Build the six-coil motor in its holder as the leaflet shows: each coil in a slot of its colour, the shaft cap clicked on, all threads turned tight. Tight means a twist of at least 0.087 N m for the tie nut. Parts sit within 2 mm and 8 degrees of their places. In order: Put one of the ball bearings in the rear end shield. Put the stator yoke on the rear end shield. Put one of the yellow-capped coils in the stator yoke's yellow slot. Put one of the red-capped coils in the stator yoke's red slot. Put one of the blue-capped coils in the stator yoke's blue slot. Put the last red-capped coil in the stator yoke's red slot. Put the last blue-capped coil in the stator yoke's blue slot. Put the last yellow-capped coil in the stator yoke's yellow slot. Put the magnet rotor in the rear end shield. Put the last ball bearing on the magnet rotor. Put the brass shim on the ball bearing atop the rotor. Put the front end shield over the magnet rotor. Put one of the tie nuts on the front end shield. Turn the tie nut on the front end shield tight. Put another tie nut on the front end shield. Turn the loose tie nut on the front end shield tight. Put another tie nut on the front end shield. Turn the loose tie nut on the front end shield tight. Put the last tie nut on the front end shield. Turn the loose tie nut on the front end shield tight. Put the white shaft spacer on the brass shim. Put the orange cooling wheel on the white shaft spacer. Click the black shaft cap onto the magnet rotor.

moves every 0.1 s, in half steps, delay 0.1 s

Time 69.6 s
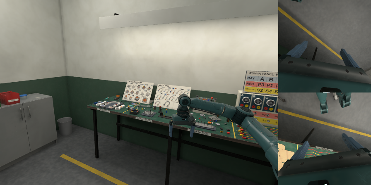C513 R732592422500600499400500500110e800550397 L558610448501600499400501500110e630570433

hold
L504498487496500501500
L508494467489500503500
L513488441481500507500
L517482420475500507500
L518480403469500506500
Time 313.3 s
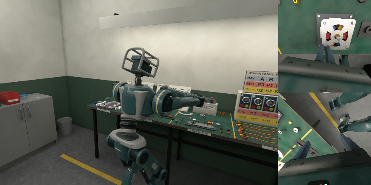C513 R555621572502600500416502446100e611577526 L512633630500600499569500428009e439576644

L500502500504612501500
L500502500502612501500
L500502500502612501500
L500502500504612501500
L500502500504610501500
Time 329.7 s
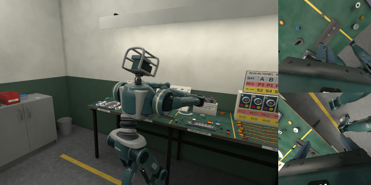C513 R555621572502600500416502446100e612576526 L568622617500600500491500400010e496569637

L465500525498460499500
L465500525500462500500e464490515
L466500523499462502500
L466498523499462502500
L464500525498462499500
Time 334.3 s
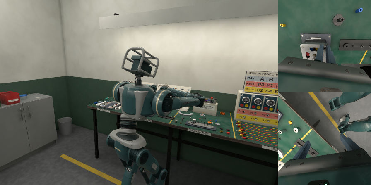C513 R555621572502600500416502446100e611577526 L537633638500600500571500429010e463573646

L498502499504614501500
L498502499504614501500
L498502499503612503500
L498502499503612503500
L498502499504612501500e499496502
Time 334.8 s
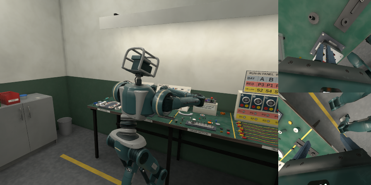C513 R555621572502600500416502446100e612577526 L537633638500600499476500403010e463573646

L498502499502614501500
L498502499501612502500
L498502499503612503500
L500502500503612503500
L500502500503612503500
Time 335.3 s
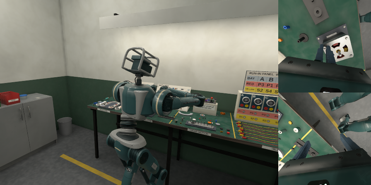C513 R555621572502600500416502446100e612577526 L537633638500600499408500460010e463572646

L500502500502612501500e499496502
L499502502502614501500
L499502502503612503500
L499502502504612501500
L500502500504614501500
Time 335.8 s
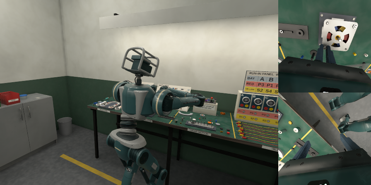C513 R555621572502600500416502446100e611576526 L537633638500600499425501566010e463572646

L500500500504604501500
L500496500504566501500
L500492500502526501500
hold
hold
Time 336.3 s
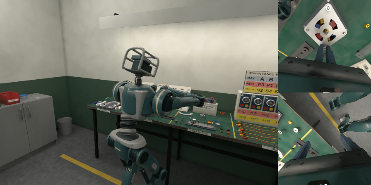C513 R555621572502600500416502446100e612577526 L537633638500600499486501599010e463573646

L500492500500500500510
L500492500500500500507
hold
hold
L499502502499494502500
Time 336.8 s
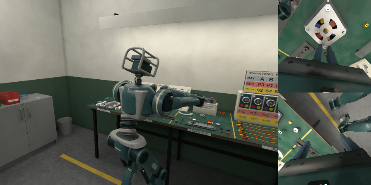C513 R555621572502600500416502446100e611576526 L537631638500600499486501599017e462572646

L500502500500458500500e502494499
L500502500498416499500
L500500500498396499500
L500500500498394499500
L500500500498392499500
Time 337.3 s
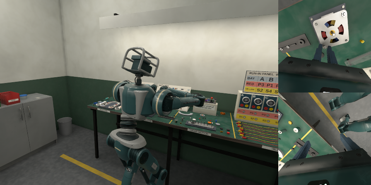C513 R555621572502600500416502446100e611577526 L537632638500600500440500580017e463572646

L500500500497392497500e496496499
L500500500499392498500
L500500500498394499500
L500500500496392499500
L500500500497392497500
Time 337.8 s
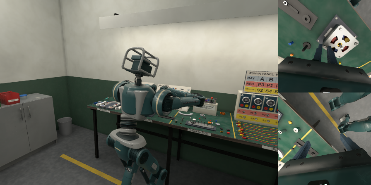C513 R555621572502600500416502446100e611577526 L537632638500600500400500496017e463571646

L498500499499392498500
L500500500498394499500e501494498
L500500500498394499500
L500500500498392499500
L500500500496392499500
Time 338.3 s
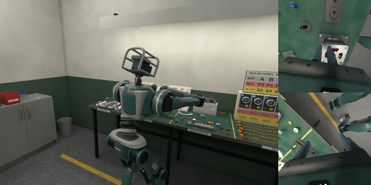C513 R555621572502600500416502446100e611577526 L537632638500600500448500414017e463571646

L500500500497392497500
L500500500499392498500
L500500500498394499500e501494498
L500500500498394499500
L500500500498394499500
